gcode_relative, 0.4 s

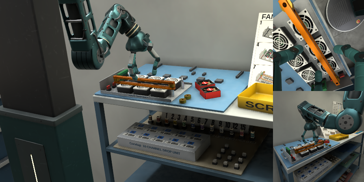R 413 4 979, 0 0 -100, -51 86 0, 77, tips 0 -47 152, 40 23 152, -40 23 152. Base. Camera -786 -812 1444, 76 54 -35, 54 -83 -11

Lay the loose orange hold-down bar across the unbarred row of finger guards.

G91 G1 X0.1 Y0.8 Z-0.1 A0.0 B0.0 C0.0 S99.4
M100 (thumb) 0.0 -17.8 3.1
M100 (index) 13.7 8.3 2.8
M100 (middle) -12.4 7.4 3.0
